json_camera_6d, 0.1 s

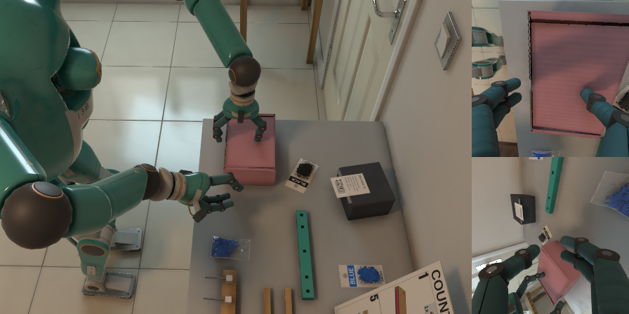R -10 86 1102, 75 15 64, -57 64 51, 28, tips 0 -23 145, 12 22 147, -12 22 146. L 6 -57 1269, -6 59 80, 100 7 2, 84, tips 0 52 145, 12 -49 146, -12 -50 147. Base. Camera 1073, 0 -60 -80
{"right": {"position": [-0.010, 0.086, 1.102], "rotation": [0.335, 0.750, -0.570, -0.566, 0.644, 0.515], "gripper": 0.028, "thumb": [0.000, -0.023, 0.145], "index": [0.012, 0.022, 0.147], "middle": [-0.012, 0.022, 0.146]}, "left": {"position": [0.006, -0.057, 1.269], "rotation": [0.041, -0.803, 0.595, 0.997, 0.069, 0.024], "gripper": 0.084, "thumb": [0.000, 0.052, 0.145], "index": [0.012, -0.049, 0.146], "middle": [-0.012, -0.050, 0.147]}, "base": [0.000, 0.000, 0.000]}

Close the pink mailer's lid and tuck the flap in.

{"right": {"position": [0.030, 0.078, 1.111], "rotation": [0.285, 0.763, -0.580, -0.555, 0.624, 0.550], "gripper": 0.029, "thumb": [0.000, -0.024, 0.145], "index": [0.012, 0.023, 0.147], "middle": [-0.012, 0.023, 0.146]}, "left": {"position": [0.006, -0.070, 1.251], "rotation": [0.015, -0.798, 0.603, 0.997, 0.059, 0.053], "gripper": 0.078, "thumb": [0.000, 0.047, 0.145], "index": [0.012, -0.045, 0.147], "middle": [-0.012, -0.046, 0.147]}, "base": [0.000, 0.000, 0.000]}
